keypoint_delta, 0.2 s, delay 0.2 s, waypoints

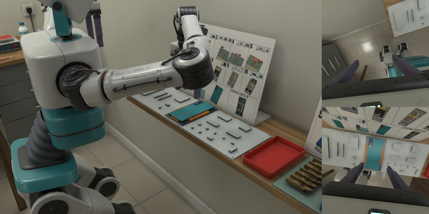R 76 459 979, 0 100 0, 60 0 -80, 90. L -299 351 1295, 0 100 0, 45 0 -89, 128. Base. Camera 569, -2 47 88, 100 4 0

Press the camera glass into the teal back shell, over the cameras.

done
